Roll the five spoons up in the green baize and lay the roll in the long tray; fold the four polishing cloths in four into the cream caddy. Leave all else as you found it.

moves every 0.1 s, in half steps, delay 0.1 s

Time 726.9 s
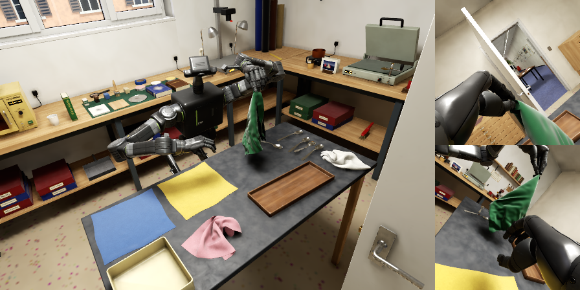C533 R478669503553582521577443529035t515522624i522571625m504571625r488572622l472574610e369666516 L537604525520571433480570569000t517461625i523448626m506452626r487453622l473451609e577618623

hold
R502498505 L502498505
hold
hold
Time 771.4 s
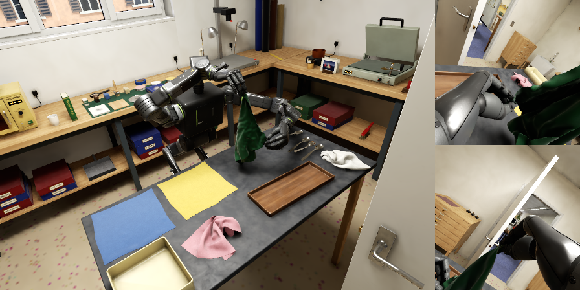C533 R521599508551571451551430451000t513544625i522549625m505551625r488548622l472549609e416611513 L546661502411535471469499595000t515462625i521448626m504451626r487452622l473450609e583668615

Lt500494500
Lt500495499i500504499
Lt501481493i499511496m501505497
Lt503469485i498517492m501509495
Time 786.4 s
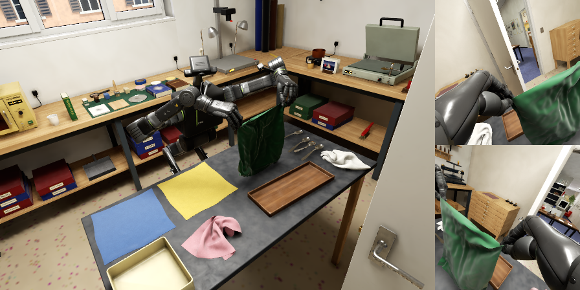C533 R514623483552585506575458449000t513544625i522549625m505551625r488548622l472549609e405634504 L567623522487586450460541582000t514453623i523447626m503457624r487453622l473451609e585630633

R503498497 L503498497
R511500489 L509500488500502500500
R520502475 L520502475500506500500
R529506464 L529506464500508500500
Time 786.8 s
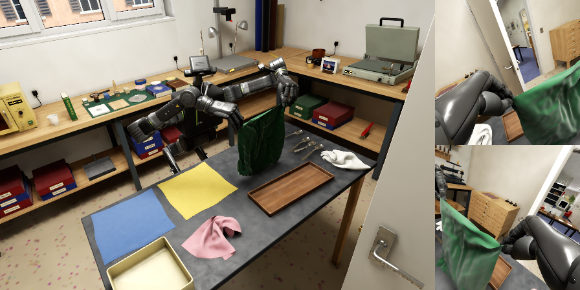C533 R516623481552585506575458449000t513544625i522549625m505551625r488548622l472549609e407634503 L569623520486586451462541583000t514453623i523447626m503457624r487453622l473451609e585631631

R530512460e534502494 L532512461500508500500
R526518465499500502500e530500494 L526518465500508500500
R513528483499502504500 L515528482503506499500
R499540504500502506500 L499540502507502498500e505512504
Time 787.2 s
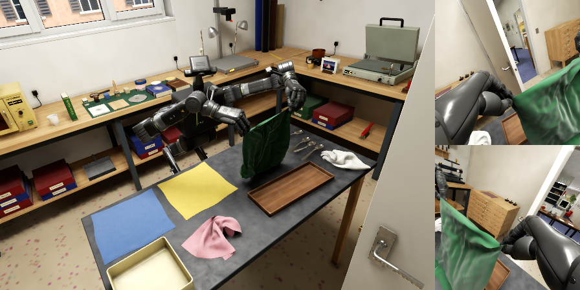C533 R521626474551586506576459449000t513544625i522549625m505551625r488548622l472549609e412634503 L574626513483586452466541585000t514453623i523447626m503457624r487453622l473451609e584633626

R485548522501502509500 L484548520509500499500
R477552534500502511500 L475552533509498499500
R472554541502502511500 L470554540511498500500
R469552542503502510500 L469554544511498500500
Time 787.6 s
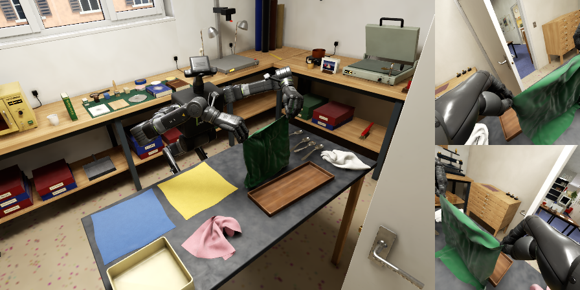C533 R517638479545589506577464448000t513544625i522549625m505551625r488548622l472549609e407638502 L570638518484589458466535587000t514453623i523447626m503457624r487453622l473451609e586636630

R469552542503500510500e464510504 L469552544511500500500
R469552544503500510500 L467550543511500500500
R468550546503500510500 L467550543511500500500
R468552546503500510500 L467552543510500502500
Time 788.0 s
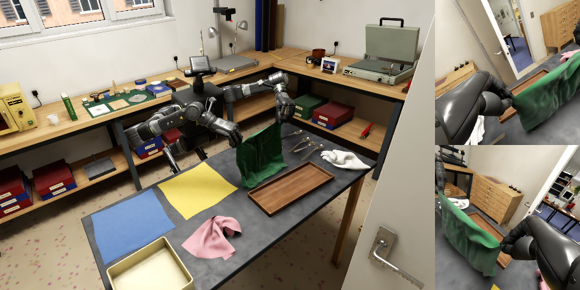C533 R512647486540591507579469447000t513544625i522550625m505551625r488548622l472549609e401640503 L565647525484592463465530589000t514453623i523447626m503457624r487453622l473451609e588638635

R469552544504500512500 L469552544510500502500e505508527
R469550544504500512500 L469550544510500502500
R468550546502500511500 L466550545511500500500
R468552546503500510500 L466552545513500500500
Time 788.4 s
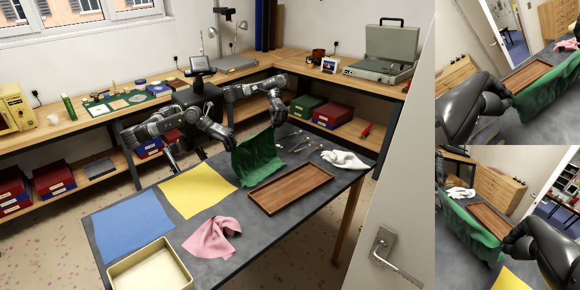C533 R504659496533594509581477446000t513544624i522550625m505551625r488548622l472549609e393643505 L558659535484594470465523591000t514453623i523447626m503457624r487453622l473451609e589641642

R469552544503502510500 L467550543513498500500
R469552544504502512500e476508506 L467550543512498502500
R469550544502500511500e480504507 L467552543511500500500
R470550544502500511500 L469552544511500500500
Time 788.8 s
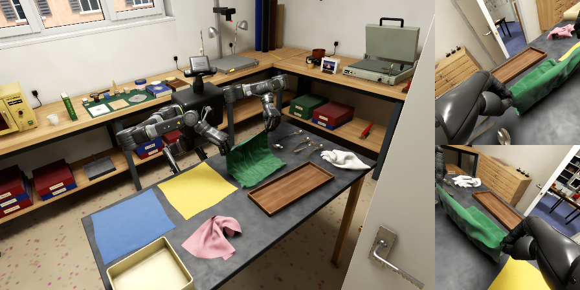C533 R499668504527596511581483445000t514544624i522550626m505552626r488548622l472549609e389645506 L552668543484596476464517592000t514453622i523447626m503457624r487453622l473451609e589643644

R470550544502500511500 L469550544513500500500
R470554544504500512500 L469552544513500500500
R469552544504500512500 L467552541513500500500
R469552542503500514500 L467552541513500500500e500504504
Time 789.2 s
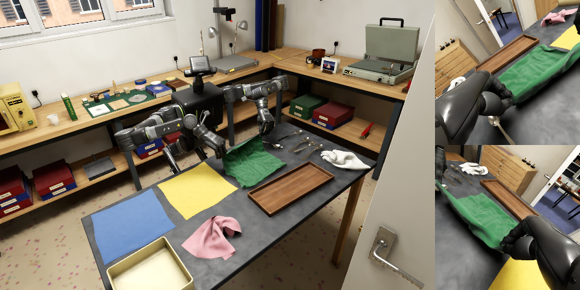C533 R493679512520597512582490444000t513544624i522550626m505552626r488548622l472549609e386647507 L546679551484597484464509593000t514453622i523447626m503457624r487453622l473451609e590646647

R471550543501500513500 L469550542513500500500
R471550543502500511500 L469548542511500500500
R473544539501500509500 L471544536509500499500
R475538533499500508500 L475538533510500497500
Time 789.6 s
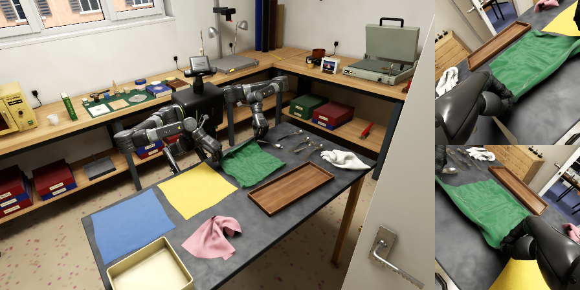C533 R487690520512598514583498444000t513544624i522550626m505552626r488548622l472549609e384650507 L540689559484598491464502593000t514453622i523447626m503457624r487453622l473451609e590647648

R480532531 L478532530
R483526528498500506500e498500499 L480526525503500497500
R485520522 L483522522501500496500
R487516518497500503500 L487516518
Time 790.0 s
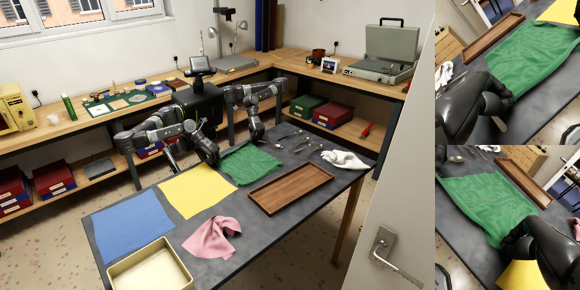C533 R483696526508599513583500444000t513544624i522550626m505552626r488548622l472549609e383651508 L536696565486599495463499593000t514453622i523447626m503457624r487453622l473451609e590649647

R491512514 L491510514503500499500
R492506510 L495506509
R496502505 L496502505
hold
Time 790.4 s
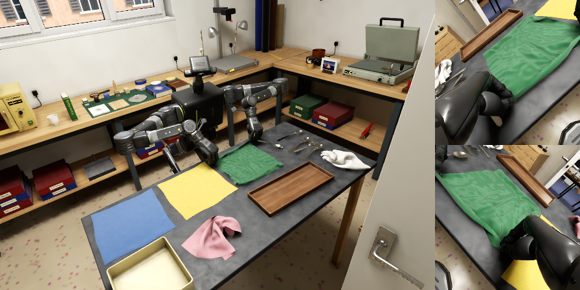C533 R481698528508599512583500444000t513544624i522550626m505552626r488548622l472549609e383652508 L535698567486599496464499593000t514453622i523447626m503457624r487453622l473451609e590650647

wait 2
Rt506530484i497482492m499490495r500501500l500501500 Lt504476487i496521491m501504497r500498500l499499501
Rt504513493i499496498m499499497r499508500l498506501 Lt503492495i497509496m501495500r500492500l498493501
Rt502493499i499509500m499509499r499517502l499515501 Lt501511501i499494499m500484502r500487501l499488501
Rt502486500i499515501m501512500r500512500l501514500 Lt501518502i499489499m500482502r500487500l500486500
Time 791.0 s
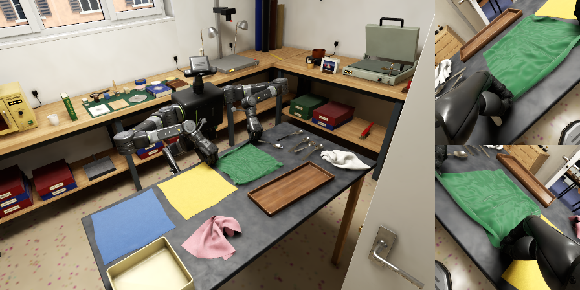C533 R481698528507599512583500444000t513544624i522550626m503552626r487549622l472551609e383652508 L535698567486599496464499593000t514453622i522447626m503456624r487451622l472449610e590650647

Rt503484500i499515499m500512500r501508499l502508500 Lt501520503i499489498m500484502r500492499
Ri500511499m500506500r501504498l501505499 Lt500516502i499488498m501485500r500493499l501493499
Rt500496500i500503499m500502500l500503500 L499498502498500499500t500505501i500496500m501494500
Lt500499500i500499501m500498500
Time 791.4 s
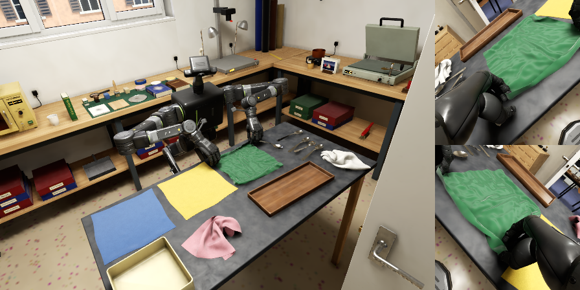C533 R481699528507599512583501444022t516528624i521566625m504565625r488563621l472565609e383652508 L535698567487599496464499593023t515473625i521434624m504435625r487437621l472435609e590650647

Ri500498500 Li500502501m500502500
Li500502500m500502500
hold
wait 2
R497494501 L499494502501500498500
